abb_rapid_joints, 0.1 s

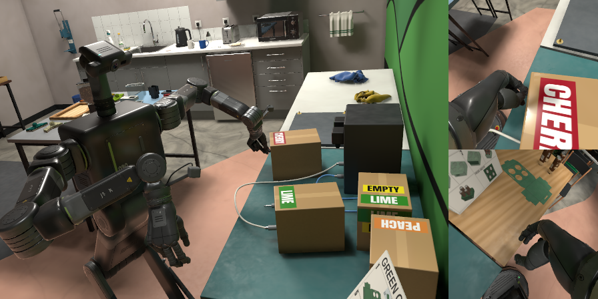R joints 87 41 -75 105 69 -104 117, 482 -177 256, -2 35 -94, 56 -78 -30, 32, tips 15 23 124, 24 71 125, 7 70 125, -10 40 66, -21 39 59. L joints 91 118 -111 116 -123 85 -9, 147 638 96, 41 22 -89, 87 -37 32, 0, tips 16 -60 118, 26 -56 127, 5 -40 120, -10 -42 58, -21 -41 53. Torso joints 371. Base. Camera 1104 -635 857, -63 65 -42, 75 64 -13
T_ROB_R: MoveAbsJ [87.5,41.2,-74.9,104.7,69.0,-104.1,117.4], vmax, fine, tool0;
T_ROB_R: g_MoveTo 32.2;
T_ROB_R: Set_thumb [15.2,23.3,124.0];
T_ROB_R: Set_index [23.5,70.7,125.5];
T_ROB_R: Set_middle [6.5,70.2,125.4];
T_ROB_R: Set_ring [-10.2,40.5,66.1];
T_ROB_R: Set_little [-21.4,39.0,59.4];
T_ROB_L: MoveAbsJ [91.1,118.1,-111.2,115.8,-123.1,84.7,-8.7], vmax, fine, tool0;
T_ROB_L: g_MoveTo 0.0;
T_ROB_L: Set_thumb [16.1,-59.9,117.9];
T_ROB_L: Set_index [26.0,-56.2,127.2];
T_ROB_L: Set_middle [5.0,-40.2,119.6];
T_ROB_L: Set_ring [-10.0,-41.9,57.8];
T_ROB_L: Set_little [-21.3,-40.8,52.7];
Set_torso [370.9];
Set_base [0.0,0.0,0.0];

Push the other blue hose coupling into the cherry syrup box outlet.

T_ROB_R: MoveAbsJ [87.5,41.0,-75.0,104.3,68.9,-104.0,117.3], vmax, fine, tool0;
T_ROB_R: g_MoveTo 32.1;
T_ROB_R: Set_thumb [15.2,23.5,124.0];
T_ROB_R: Set_index [23.5,70.7,125.7];
T_ROB_R: Set_middle [6.6,70.2,125.4];
T_ROB_R: Set_ring [-10.0,40.7,66.2];
T_ROB_R: Set_little [-21.1,38.9,59.5];
T_ROB_L: MoveAbsJ [91.5,116.9,-111.0,114.7,-123.7,83.5,-9.1], vmax, fine, tool0;
T_ROB_L: g_MoveTo 0.5;
T_ROB_L: Set_thumb [18.4,-70.8,111.4];
T_ROB_L: Set_index [19.2,-35.1,118.4];
T_ROB_L: Set_middle [5.0,-36.6,117.3];
T_ROB_L: Set_ring [-10.7,-42.2,57.9];
T_ROB_L: Set_little [-20.8,-40.9,52.8];
Set_base [0.0,0.1,0.0];
